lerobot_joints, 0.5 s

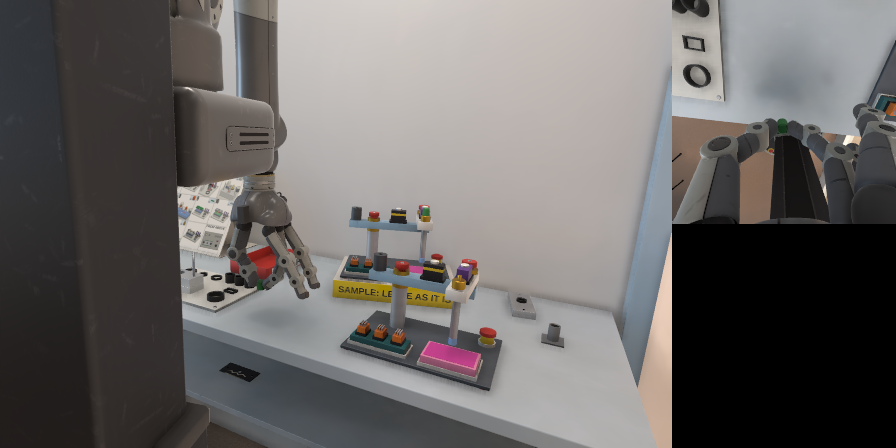R joints -7 44 -2 137 39 0 65, 389 22 101, -1 -3 -100, -14 -99 3, 9, tips 0 -20 175, 30 98 175, 0 13 177, -30 103 173. Torso joints 915. Base. Camera -338 -290 385, 95 22 -21, 23 -97 4
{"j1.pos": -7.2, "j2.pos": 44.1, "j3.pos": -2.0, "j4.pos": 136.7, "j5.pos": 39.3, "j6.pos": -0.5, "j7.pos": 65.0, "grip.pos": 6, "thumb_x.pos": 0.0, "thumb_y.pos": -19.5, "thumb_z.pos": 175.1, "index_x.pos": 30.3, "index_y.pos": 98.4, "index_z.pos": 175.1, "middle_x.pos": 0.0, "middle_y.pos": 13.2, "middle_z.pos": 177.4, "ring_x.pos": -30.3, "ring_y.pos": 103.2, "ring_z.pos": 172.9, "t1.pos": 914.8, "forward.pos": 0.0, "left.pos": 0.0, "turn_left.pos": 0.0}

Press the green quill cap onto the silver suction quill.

{"j1.pos": 4.5, "j2.pos": 32.8, "j3.pos": -11.7, "j4.pos": 139.8, "j5.pos": 27.0, "j6.pos": 10.6, "j7.pos": 52.0, "grip.pos": 0, "thumb_x.pos": 0.0, "thumb_y.pos": -0.3, "thumb_z.pos": 166.7, "index_x.pos": 30.3, "index_y.pos": 96.6, "index_z.pos": 175.7, "middle_x.pos": 0.0, "middle_y.pos": -16.9, "middle_z.pos": 161.8, "ring_x.pos": -30.3, "ring_y.pos": 97.1, "ring_z.pos": 174.9, "t1.pos": 914.7, "forward.pos": 0.0, "left.pos": 0.0, "turn_left.pos": 0.0}
